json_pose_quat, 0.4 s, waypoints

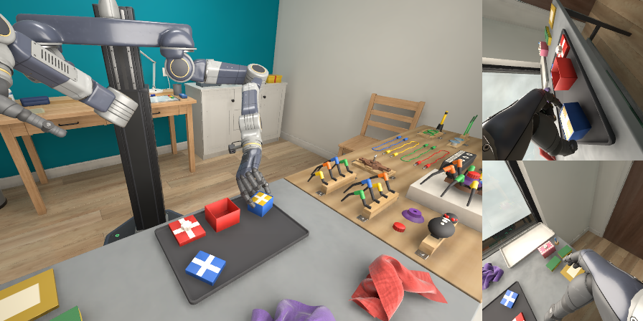R 582 -88 272, 24 62 -75, 72 -63 -29, 96, tips 15 -12 123, 21 106 124, 4 106 125, -13 107 122, -28 104 102. L 518 380 48, 53 37 -76, -59 81 -1, 47, tips 15 -4 124, 15 -89 126, 6 -44 74, -10 -40 66, -21 -39 60. Base. Camera 1029 140 451, -84 29 -45, 31 95 4
{"right": {"position": [0.582, -0.088, 0.272], "rotation": [0.263, -0.869, -0.343, -0.240], "gripper": 0.096, "thumb": [0.015, -0.012, 0.123], "index": [0.021, 0.106, 0.124], "middle": [0.004, 0.106, 0.125], "ring": [-0.013, 0.107, 0.122], "little": [-0.028, 0.104, 0.102]}, "left": {"position": [0.518, 0.380, 0.048], "rotation": [0.329, -0.290, 0.893, 0.103], "gripper": 0.047, "thumb": [0.015, -0.004, 0.124], "index": [0.015, -0.089, 0.126], "middle": [0.006, -0.044, 0.074], "ring": [-0.010, -0.040, 0.066], "little": [-0.021, -0.039, 0.060]}, "base": [0.000, 0.000, 0.000]}

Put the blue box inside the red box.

{"left": {"position": [0.518, 0.380, 0.046], "rotation": [0.329, -0.289, 0.893, 0.103], "gripper": 0.040, "thumb": [0.015, -0.010, 0.124], "index": [0.016, -0.086, 0.126], "little": [-0.021, -0.039, 0.059]}}
